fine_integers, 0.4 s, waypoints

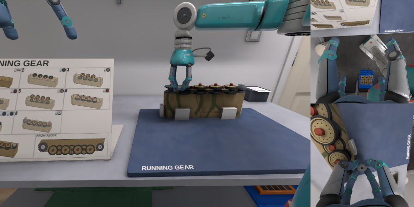R 421 -444 967, 0 1 -100, 23 97 1, 15, tips 0 -14 123, 14 0 123, 0 15 123, -15 0 123. L 415 -52 1112, 0 0 -100, 0 -100 0, 126, tips 0 73 123, 73 0 123, 0 -73 123, -73 0 123. Base. Head -43 21. Camera 145 -63 1078, 68 -64 -36, -68 -73 0
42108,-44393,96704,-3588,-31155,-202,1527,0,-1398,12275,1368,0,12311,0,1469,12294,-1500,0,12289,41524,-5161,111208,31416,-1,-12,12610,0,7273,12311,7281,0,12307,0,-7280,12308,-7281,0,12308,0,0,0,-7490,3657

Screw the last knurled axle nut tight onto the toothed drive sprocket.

47912,-46700,98899,-3810,-31123,-189,29,0,-414,11744,-129,0,11494,0,-34,11476,-38,0,11541,41556,-5164,111196,31416,1,-12,12610,0,7273,12311,7282,0,12307,0,-7281,12308,-7281,0,12308,-11,-12,-1,-7487,3657
